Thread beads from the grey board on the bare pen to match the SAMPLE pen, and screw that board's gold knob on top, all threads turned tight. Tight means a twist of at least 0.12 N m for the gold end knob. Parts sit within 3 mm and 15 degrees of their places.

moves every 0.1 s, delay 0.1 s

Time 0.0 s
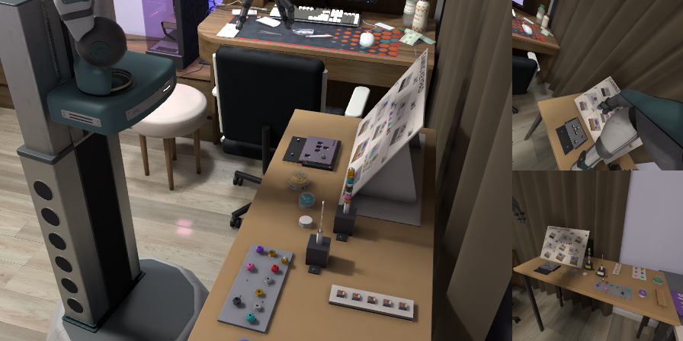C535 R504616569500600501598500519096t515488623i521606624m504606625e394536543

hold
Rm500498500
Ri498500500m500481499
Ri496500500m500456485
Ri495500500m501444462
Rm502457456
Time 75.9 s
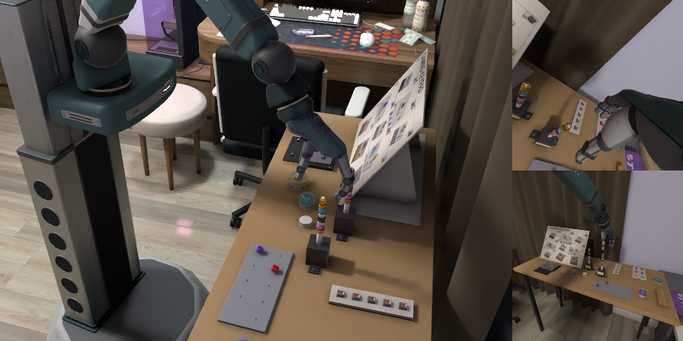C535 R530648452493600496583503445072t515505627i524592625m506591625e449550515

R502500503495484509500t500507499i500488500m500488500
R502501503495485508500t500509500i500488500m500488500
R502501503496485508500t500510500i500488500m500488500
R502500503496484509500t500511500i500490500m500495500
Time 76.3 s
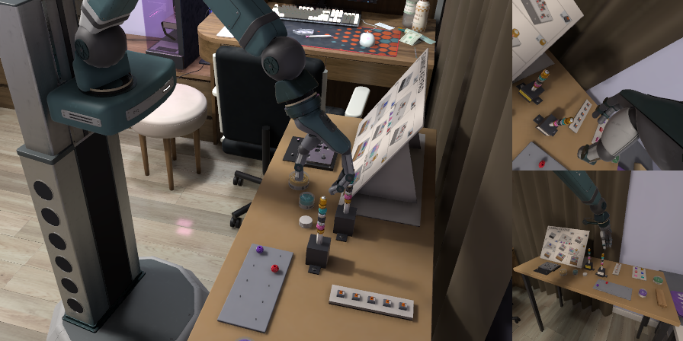C535 R530648453481597483594513468049t515511625i524575625m506574625e450551515

R501500503496484508500t500510500i500495500m500495500
R501500503496484508500t500511500i500497500
R501500503496483508500t500502499i500497499m500496499
R501500503496483508500t500501500i500499500m500499500
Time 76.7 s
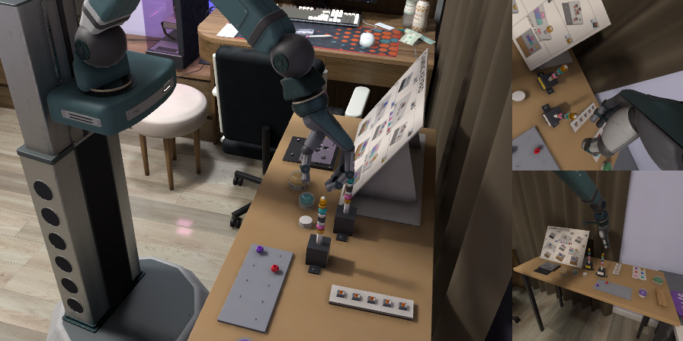C535 R530648453475592471597524491028t515523625i524566625m506566626e452552515

R501500503496484507500t500503500i500499500m500499500
R501500502496484507500t500508499i500498500m500498500
R501500502497484507500t500502500i500501500m501500500
R501500502497483507500t500501500i500501500m500501500
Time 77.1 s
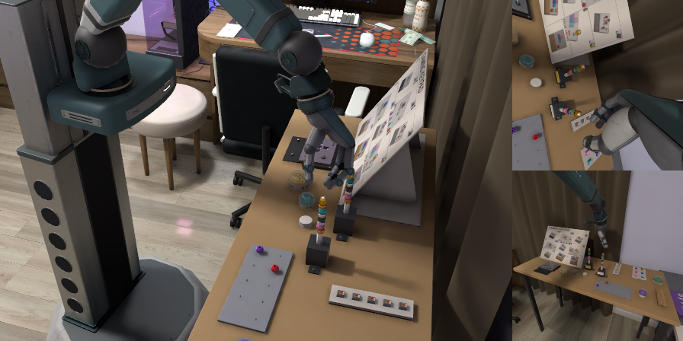C535 R531648454473587459593535513022t515527625i524564625m506564625e454553515

R500501503497483507500
R500501503497483507500m500501500
R501500503497483507500
R500500503497483507500
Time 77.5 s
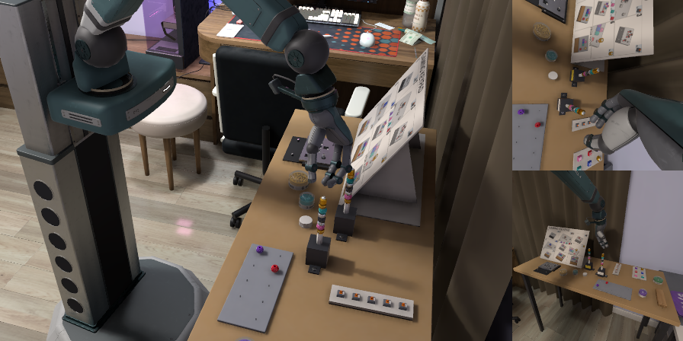C535 R531648455476582448582546534022t515528624i524565625m506565625e455554515

R500500502497483506500
R500500502498483506500
R500500502498483507500
R500500502498483506500
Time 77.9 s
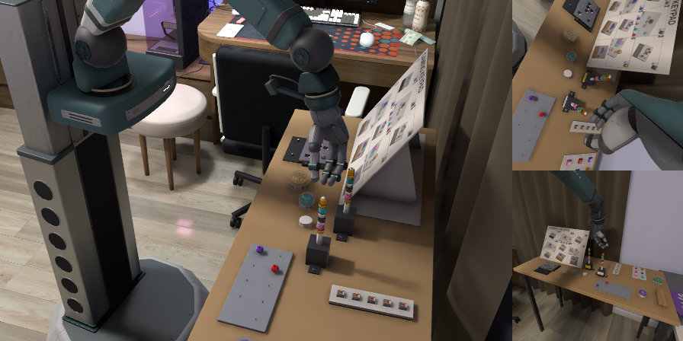C535 R532648456483577439566555552022t515528624i524565625m507565625e457554516

R499500502498483506500
R499500502498483506500
R500500502499482506500
R500500502499482506500
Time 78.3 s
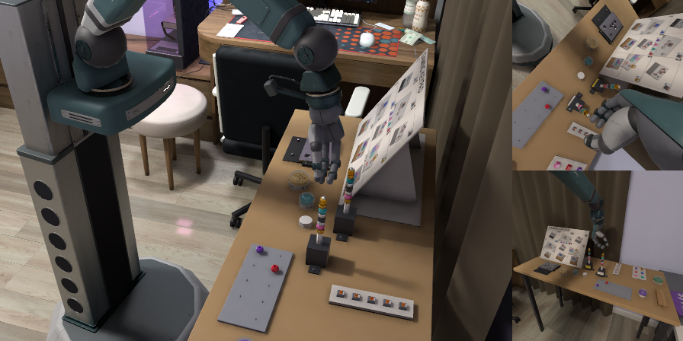C535 R532647456493574433545562565022t515528624i524565625m507565625e457555516

R499500501499483505500
R499500501499483505500
R499500501499482505500
R500500501499482505500
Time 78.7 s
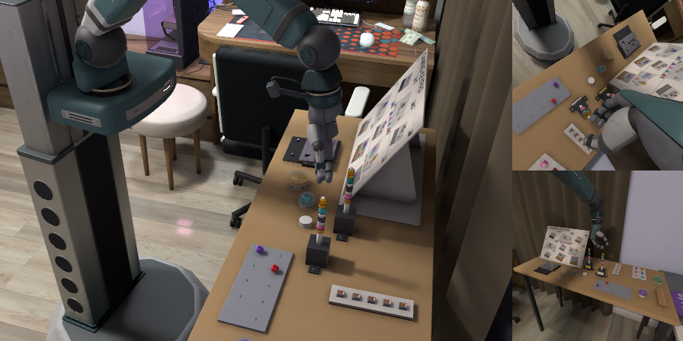C535 R532647457506573432521566572022t515528624i524565625m507565625e458555516

R499500501500483505500
R499499501500483505500
R499499501500482505500
R499500501500482505500
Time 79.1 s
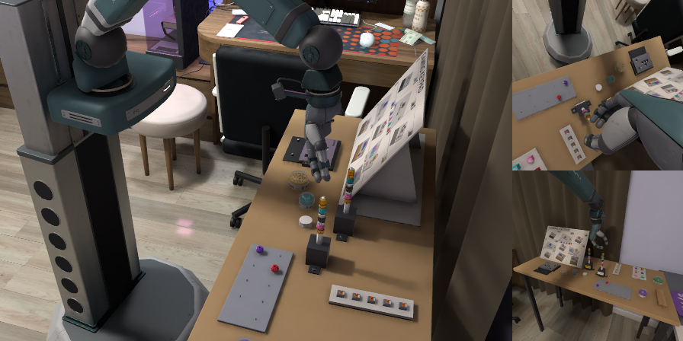C535 R532647458518573435495567574022t515528624i524565625m507565625e459556516

R500500500501482505500
R500499500501482504500
R500499500501482504500
R499499501501482504500
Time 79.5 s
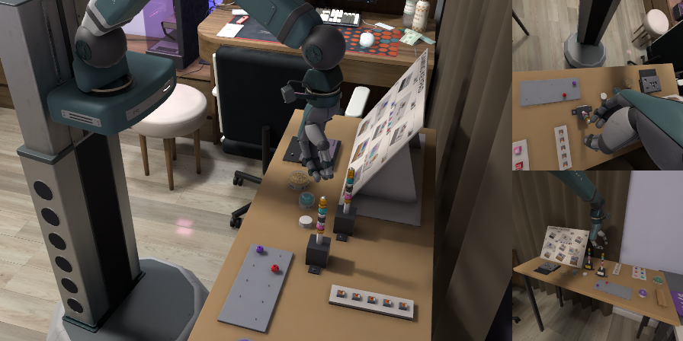C535 R533647458531576442470565570022t515528624i524565625m507565625e459557515

R499501500502483504500
R500504500502484503500
R500511500501487502500
R500517500501492502500
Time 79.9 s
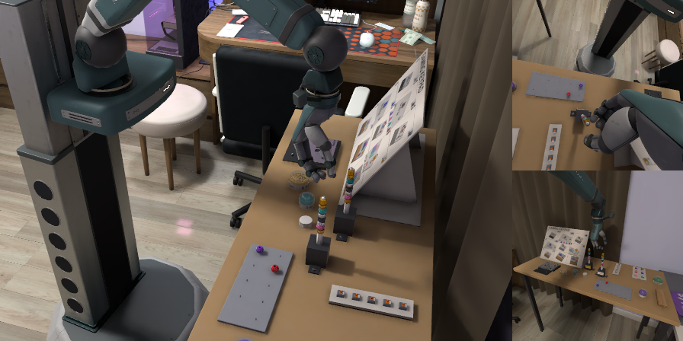C535 R533648459540579453449561560022t515528624i524565625m507565625e460558514

R500519500
R500519500500499500500
R500517500
R500514500
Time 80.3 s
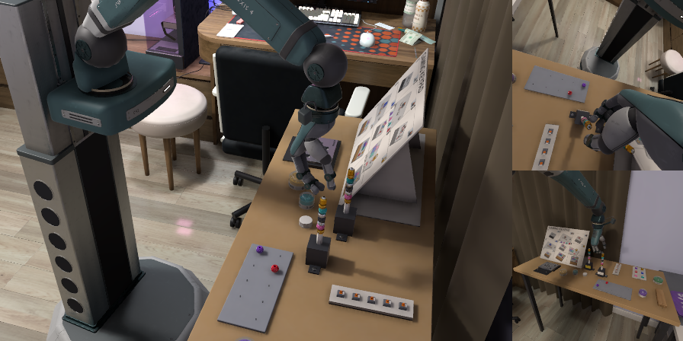C535 R533656459542580457444560557022t515528624i524565625m507565625e462560512

R500513500
R500512500
R500507500
R500503500
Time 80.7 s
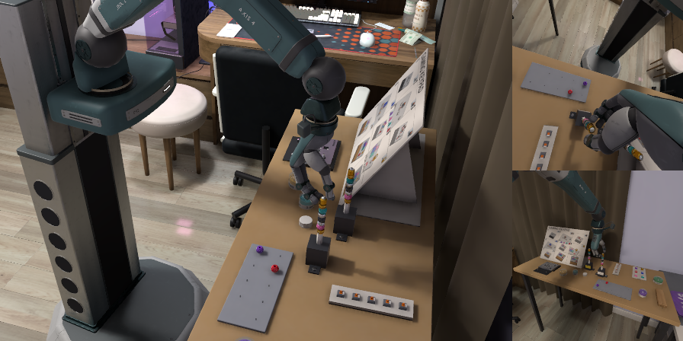C535 R533662459542580457444560557022t515528624i524565625m507565625e464563511

hold
hold
R499499499t500503500i500498500m500498500
R499499498t500505500i500495500m500495500
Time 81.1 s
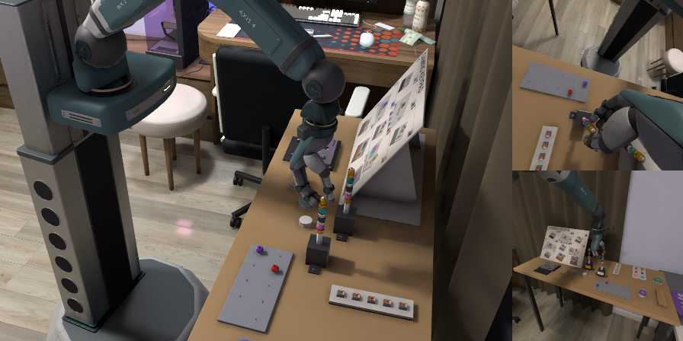C535 R533663459542580457444560557022t515528624i524565625m507565625e464563511

Rt500505500
Rt500505500i500495500m500495500
Rt500505500i500495500m500495500
Rt500500499i500495500m500500499
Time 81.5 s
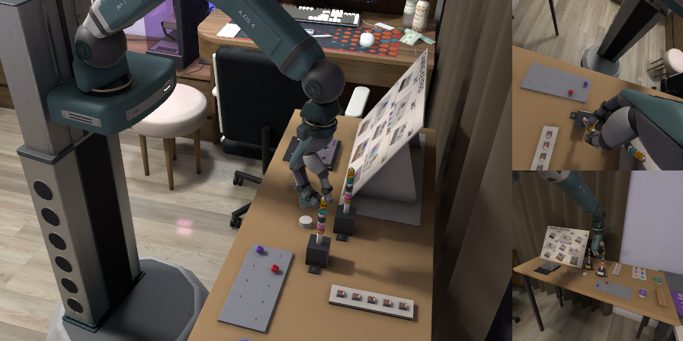C535 R533662458542580457444560557014t515532625i524560625m507561626e464563511

Rt500499499i500495500m500500499
R500500500500504500500t500504499i500499500m500498499
R502500502500522500500t500511498i499497499m500495499
R505500503500541500500t501514497i499496498m500493498
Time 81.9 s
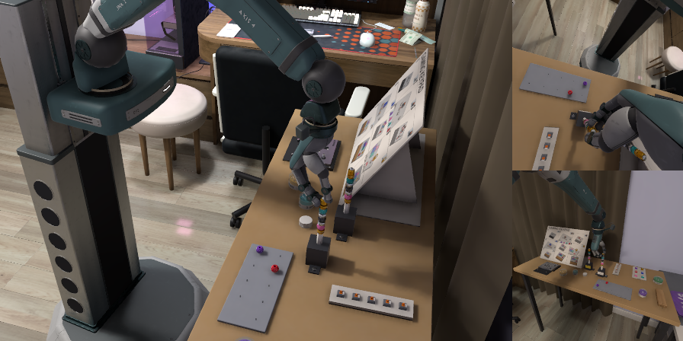C535 R533662458539580454448560560011t515532624i524556626m507560625e464563511

R507501503500550500500t501514496i499495497m499492497
R507501501500552500500t502515495i499494497
R506501500500552500500t502517494i498493497
R506501499500551500500t503517494i498492497m500494498
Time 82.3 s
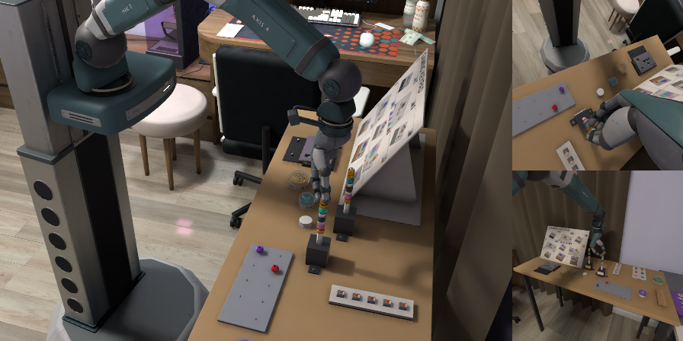C535 R534662459498580440503560580006t514536624i524556625m506557624e468567511

R506501498500551500500t503518494
R505501496500552500500m500494497
R504501495500552500500
R503501494500552500500
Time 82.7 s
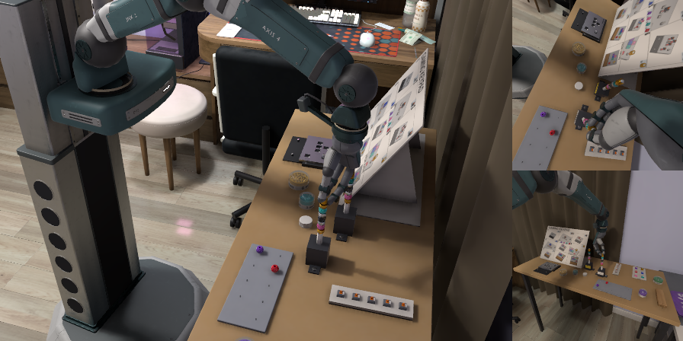C535 R535662459456580459558560555005t514536624i524556625m506557625e472574508

R502501494500552500500
R501501493500552500500
R500501493500551500500
R499501493499551499500
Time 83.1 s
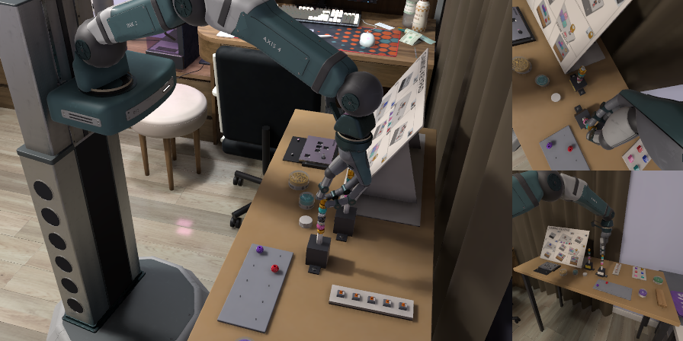C535 R535662458439580502579561497005t514536624i524556625m506557624e473580504

R497501494499552500500
R496501494500552500500
R495501495500552500500
R494501496500552500500
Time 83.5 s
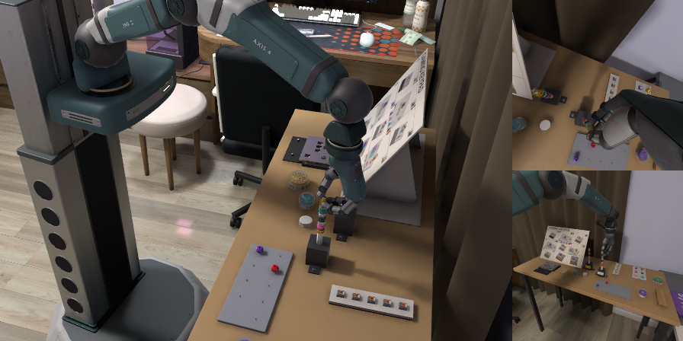C535 R535662457459580544555560442005t514536624i524556625m506557624e471579501

R493501497500552500500
R493501498500552500500
R494501500500551500500
R494501501500551500500
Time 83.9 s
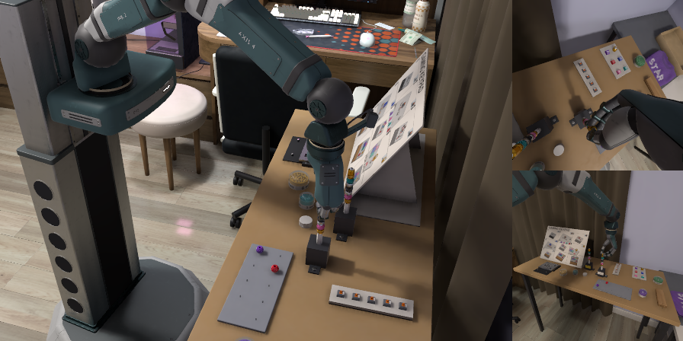C535 R534662457502580560497560420005t514536624i524556625m506557624e466573501

R494501502500552500500
R494501503500552500500
R495501505500552500500
R497501505501552501500t504517493m500493497
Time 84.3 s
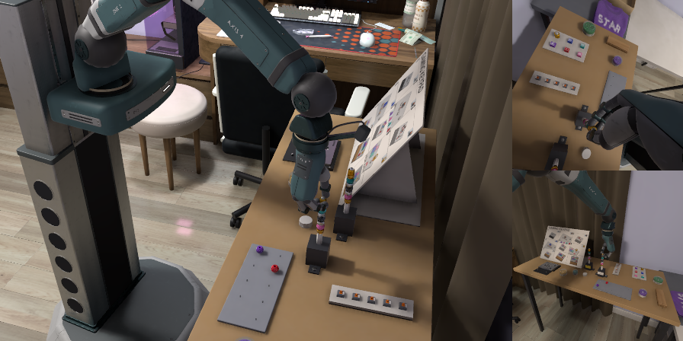C535 R533662457544580541442560445005t514537624i524556625m506557624e462566505

R498501506501551501500
R499501506500551500500
R500501507500552500500
R502501506500548500500
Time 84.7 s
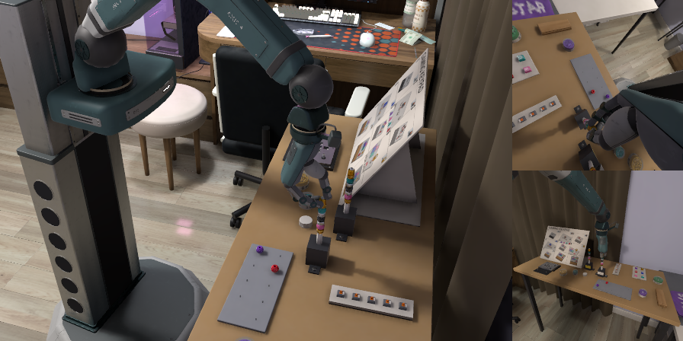C535 R533662458561580498420561502005t515537624i524556625m506557624e461562509

R501501503500530500500
hold
R501501500
R501501500500500501500
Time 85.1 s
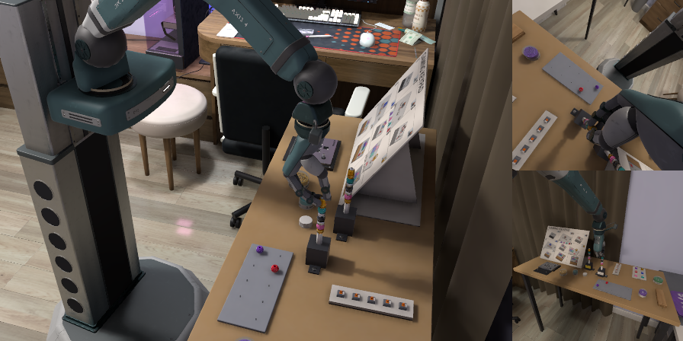C535 R533662459556580476427561531005t515537624i524556625m506557624e462561511

hold
hold
Rt504516494i498493497
Rt502507498i499497499m500497499
Rt500499500i500501500m500501500
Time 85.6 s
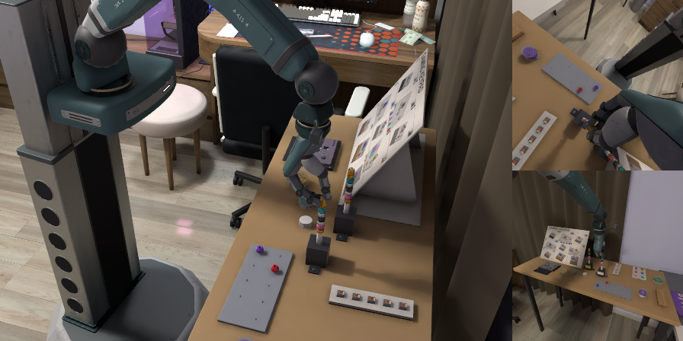C535 R533662459555580476426560531005t515537624i524556625m506557624e462562510

Rt500497500i500503500m500503500
Rt500497500i500504500m500505500
hold
hold
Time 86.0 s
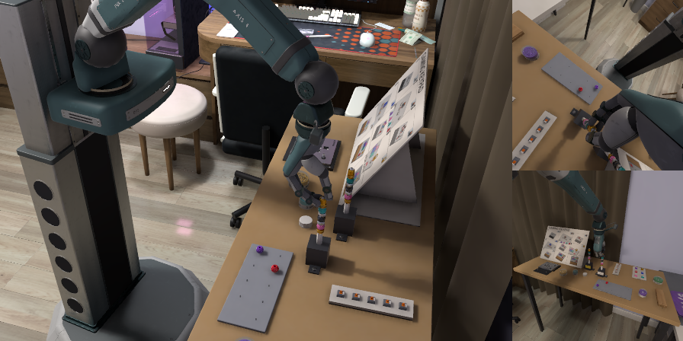C535 R533662459555580477426560531010t514533624i524558625m506558624e462562510

R500501500500500500500
R500501500500499500500m500503502
R500500498500483500500i500501500m500501501
R499499495500461500500
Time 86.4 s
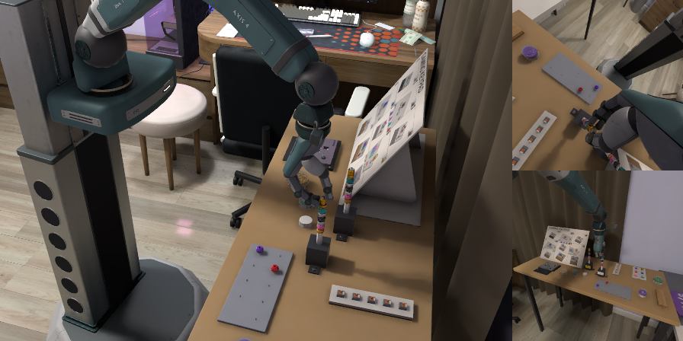C535 R533663459555580477426560531014t514532624i524560625m506562624e462562510

R499499493500448500500m500499500
R500500493500445500500t500499500i500501500
R503500494500445500500m500501500
R504500494500445500500m500501500
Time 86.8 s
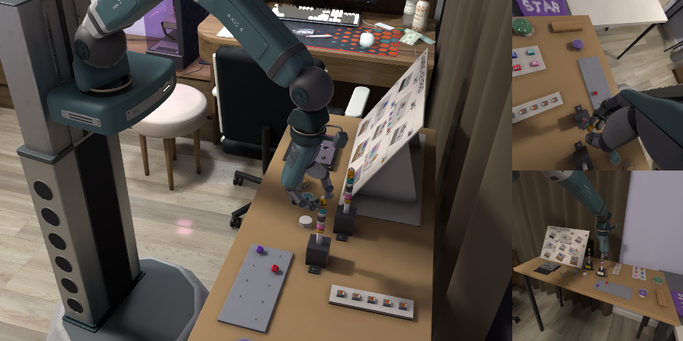C535 R533662458557580518424560476014t514532624i524561625m506562625e461563507

R504500495500444499500t501499500i500501500
R505500497500444499500
R506500498500444499500
R506500499500445500500
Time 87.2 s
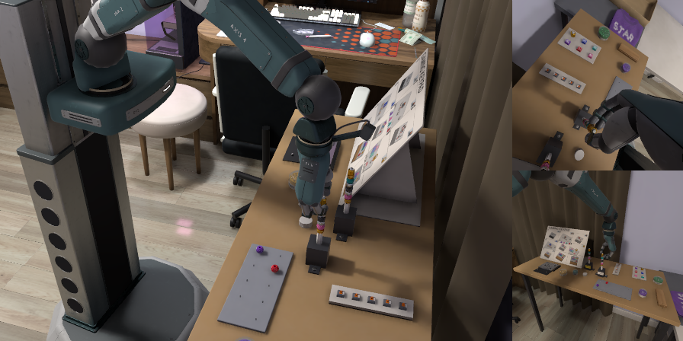C535 R534662457525580555467560427017t515531624i524562625m506563625e464568503

R506500500500445500500
R506500501500445500500
R506500503500445500500
R505500504500444500500
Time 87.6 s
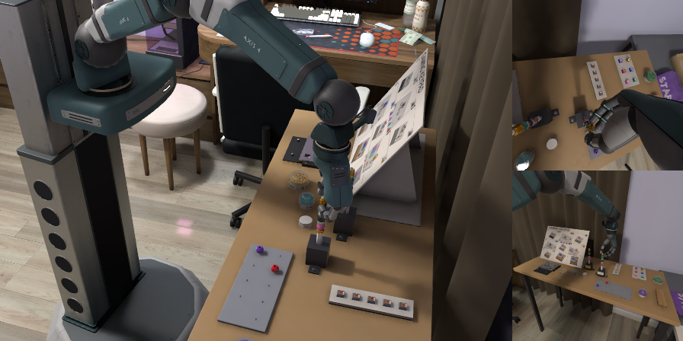C535 R534662457481580558524560424017t515531624i524562625m506563625e468576501

R504500505500444499500
R503500506500445500500
R502500507500445500500
R500500506500445500500
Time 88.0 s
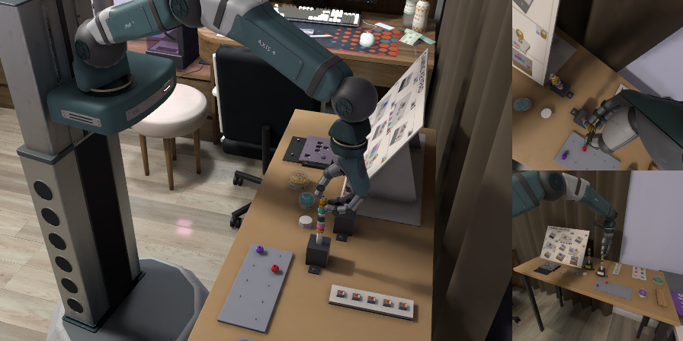C535 R535662458443580519576560475017t515531624i524562625m506563625e472580502

R499500506500445500500
R497500506500445500500
R496500506500445500500
R496499505500444500500
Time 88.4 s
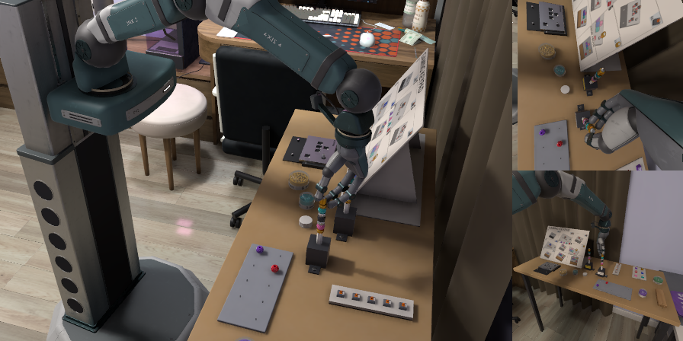C535 R535663459445580475573560533017t515531624i524562625m506563625e473577506

R495500503500444500500
R494500502500445500500
R493500501500445501500
R493500500500445501500
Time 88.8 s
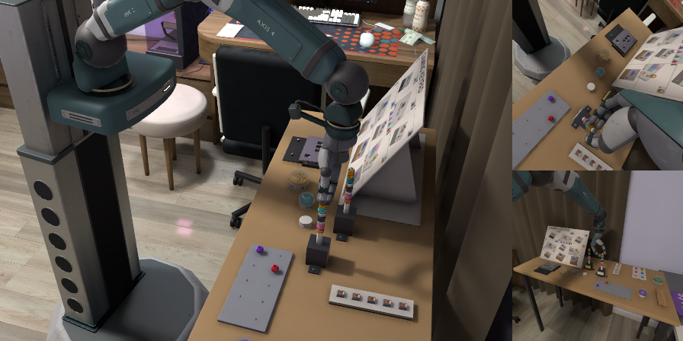C535 R534663459482580442524560576017t515531624i524562625m506563625e469569510

R494500498500445500500
R494500497500445500500
R496500498500461501500
R499500499500484500500
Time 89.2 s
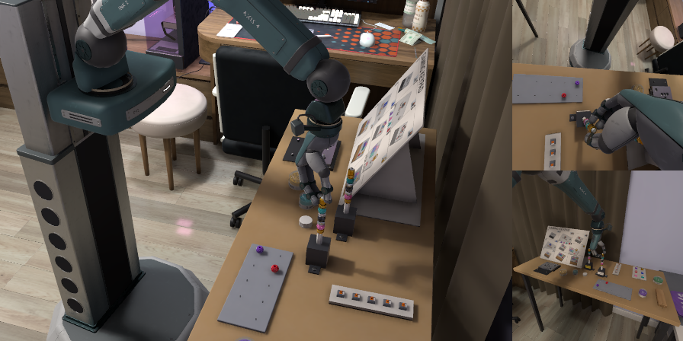C535 R533663459536580451453560564017t515531624i524562625m506563625e465563511

R501500500500497500500
hold
R500500500t500501500m500498500
R499500500t500504500i500497500m500495500
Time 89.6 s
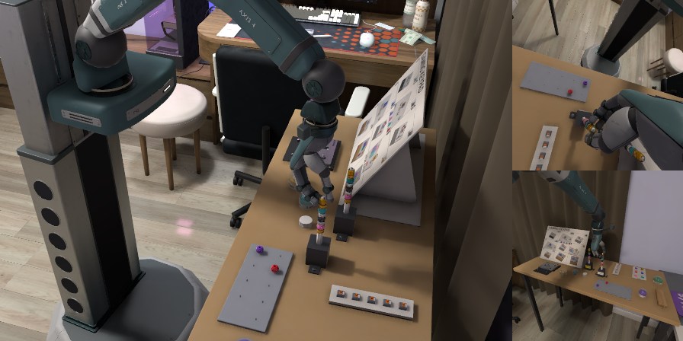C535 R533663459543580457444560557017t515531624i524562625m506563625e464563511

R499500500
Rt500504500m500495500
Rt500499500i499497500m500501500
Ri499496501m500501500
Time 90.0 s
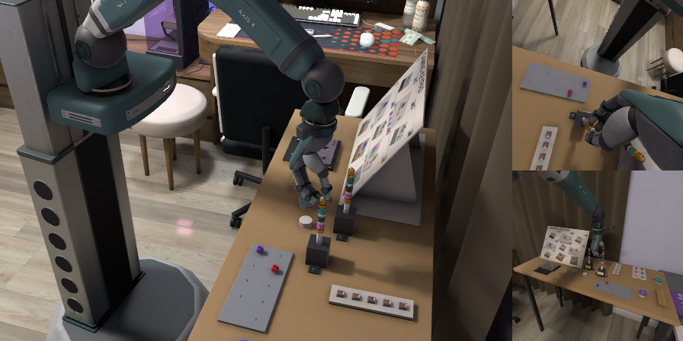C535 R533663459542580457444560557011t516533624i524560625m506558625e464563511

hold
Rt500506498i500500499m500497499
R500500500500501500500t501512497i500499498m500494498
R502500501500516500500t501511497m500495498
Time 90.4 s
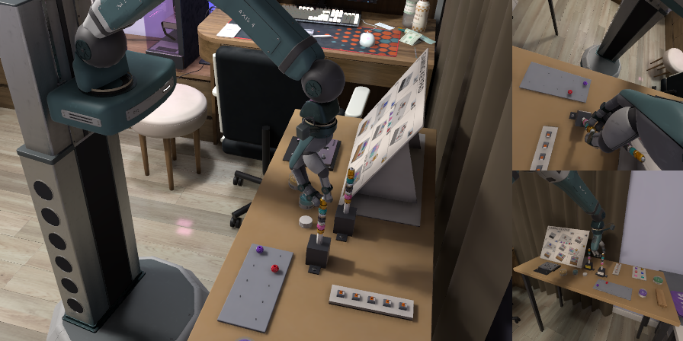C535 R533663459542580457444560557012t515532624i524557626m506559625e464563511

R504500502500536500500i499497499
R506501502500548500500t501509498i499495499m500497499
R506501502500551500500t501511497i498494498m500496498
R506501500500552500500t502513496i499493498m499495498
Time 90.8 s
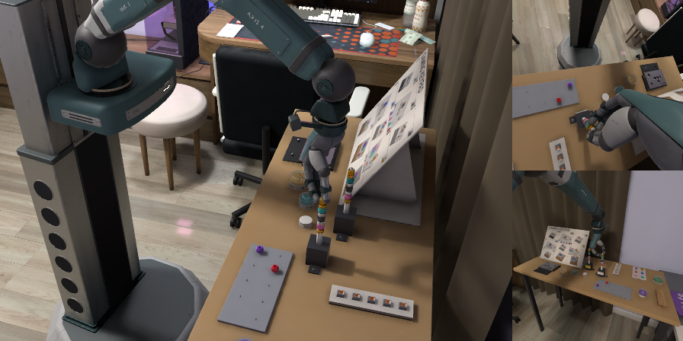C535 R534662459519580443475560576007t515535624i524559625m506556624e466565511

R506501499500552500500t502515495m499494498
R506501498500551500500t503516494i499493497m499494497
R505501496500551500500
R504501495500552500500t504516494i498493497m500493497
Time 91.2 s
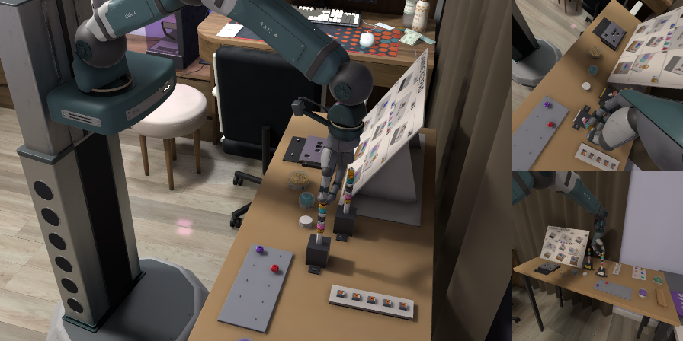C535 R535662459468580449542560568006t514536624i524557624m506556624e471572509

R504501494500552500500
R503501494500552500500
R501501494500552500500
R499501493499552499500
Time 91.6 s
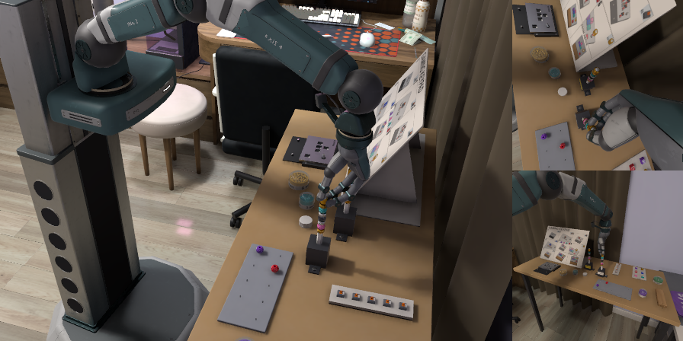C535 R535662459441580487578561518006t515536624i524557624m506556625e473579505

R498501493499552499500
R498501494500552500500
R497501494500551500500
R495501494500551500500
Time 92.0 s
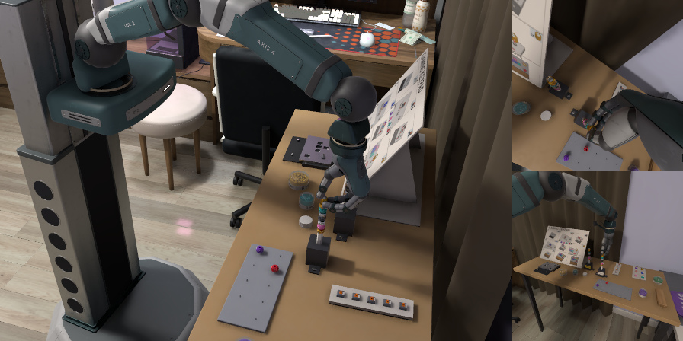C535 R535662458449580532567560457006t515536624i524557624m506555625e472580502

R494501496500552500500
R493501497500552500500t503515495
R493501499500552500500i498493498
R494501500500552500500t503513496i498494498m500494497
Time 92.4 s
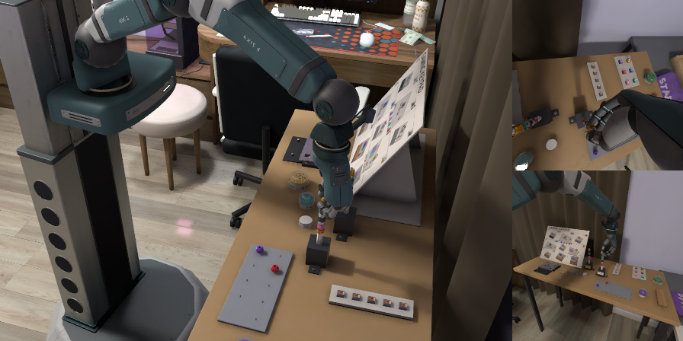C535 R534662457487580558518560422006t515536624i524557624m506555625e467575501

R494501501500552500500t503515495i498493498
R494501502501552501500t504517494i498492497m500493496
R494501503501551501500m499493497
R495501504500551500500
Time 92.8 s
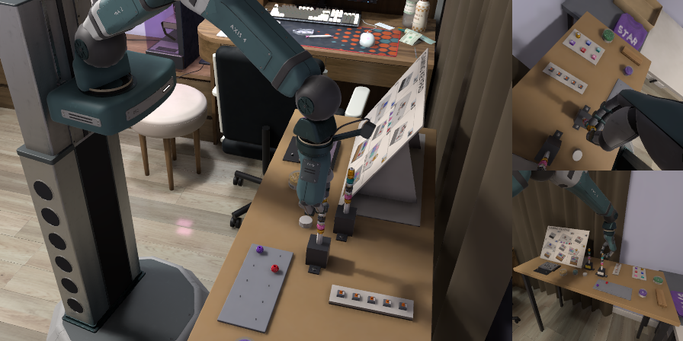C535 R533662457532580551457560433006t514536624i524557625m507556625e463568503

R496501505500552500500
R498501506501552501500
R499501507501552501500
R500501507500551500500
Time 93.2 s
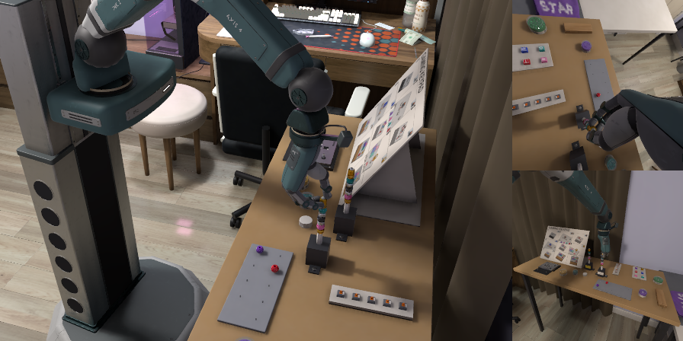C535 R533662458557580519424560475006t514536624i523557625m506555625e461563507

R501501506500551500500
R502501504500536501500
R502501502500515501500
R501501500500503500500
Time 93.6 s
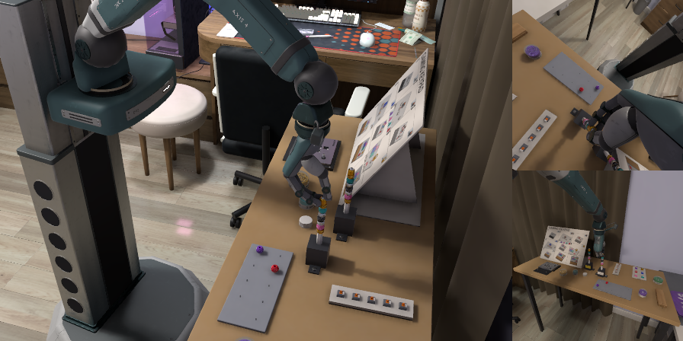C535 R533662459556580478426560529006t514536624i523557624m506555625e462562510

hold
hold
Rt503509498i499496499m500496498
Rt500499500i500499500m500499500
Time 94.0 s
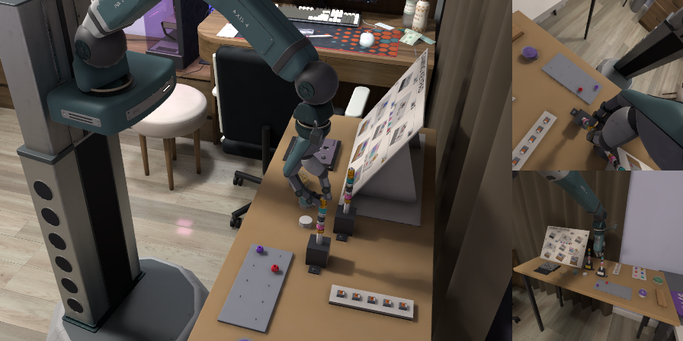C535 R533662459555580476427560532006t514536624i523557624m506555625e462562510

Rt500498500i500502500m500502500
Rt500497500i500504500m500504500
Ri500504500
Rm500504501
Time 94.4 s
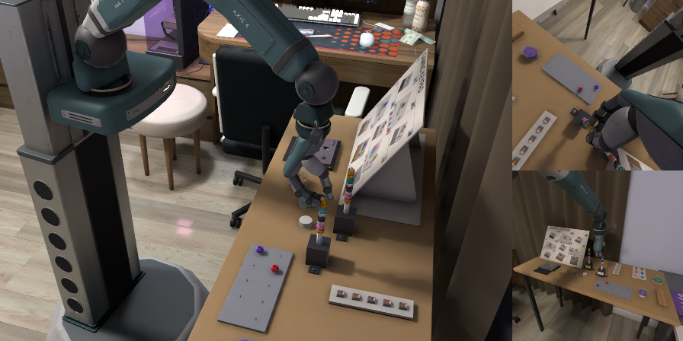C535 R533662459555580476426560531009t514533624i524558625m506555624e462562510

R500500500i500501500
Rm500504500
R499499499500487500500t501499500i500501500
R499500496500465500500
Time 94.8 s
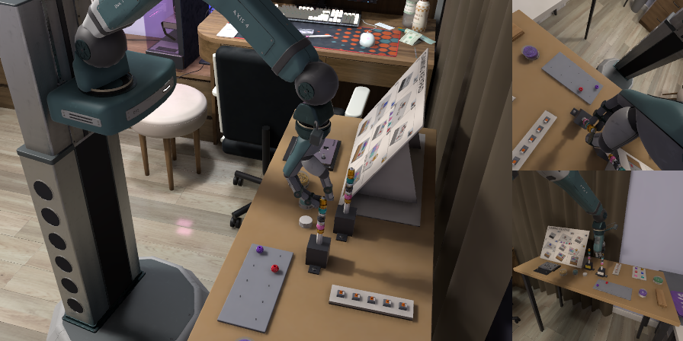C535 R533663459555580477426560531014t514532624i524561625m506560625e462562510

R499500493500450500500m501501500
R500500493500446500500
R502500494500445500500
R504500494500444500500
